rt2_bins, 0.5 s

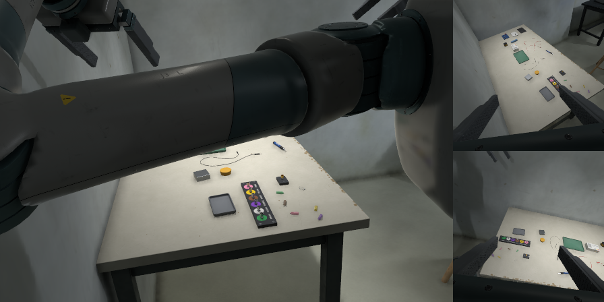R 649 -15 515, -9 81 -58, 99 16 6, 128. L 311 604 504, 74 -16 -65, -25 -97 -3, 128. Camera -412 392 594, 92 3 -39, -1 -100 -9

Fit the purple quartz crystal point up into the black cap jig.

0 128 128 129 128 128 128 0 133 122 121 128 125 121 0
